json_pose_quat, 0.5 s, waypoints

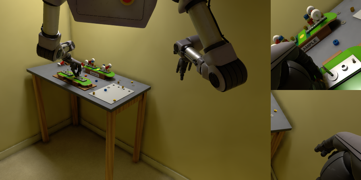R 307 -329 1006, 0 0 -100, 100 0 0, 96, tips 15 -12 123, 26 105 124, 5 106 125, -16 106 122, -40 102 103. L 522 364 844, 1 0 -100, -87 50 -1, 2, tips 19 -39 123, 21 -58 125, 5 -54 125, -12 -43 56, -28 -40 50. Base. Camera -693 -130 1348, 90 4 -43, 9 -99 8
{"right": {"position": [0.307, -0.329, 1.006], "rotation": [0.000, -0.707, -0.707, 0.000], "gripper": 0.096, "thumb": [0.015, -0.012, 0.123], "index": [0.026, 0.105, 0.124], "middle": [0.005, 0.106, 0.125], "ring": [-0.016, 0.106, 0.122], "little": [-0.040, 0.102, 0.103]}, "left": {"position": [0.522, 0.364, 0.844], "rotation": [0.004, -0.500, 0.866, -0.001], "gripper": 0.002, "thumb": [0.019, -0.039, 0.123], "index": [0.021, -0.058, 0.125], "middle": [0.005, -0.054, 0.125], "ring": [-0.012, -0.043, 0.056], "little": [-0.028, -0.040, 0.050]}, "base": [0.000, 0.000, 0.000]}

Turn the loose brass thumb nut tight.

{"right": {"position": [0.306, -0.329, 1.006]}, "left": {"position": [0.521, 0.364, 0.843], "rotation": [0.000, -0.483, 0.875, 0.000], "gripper": 0.000, "thumb": [0.013, -0.069, 0.107], "index": [0.019, -0.038, 0.117], "middle": [0.005, -0.040, 0.116], "little": [-0.027, -0.039, 0.051]}}
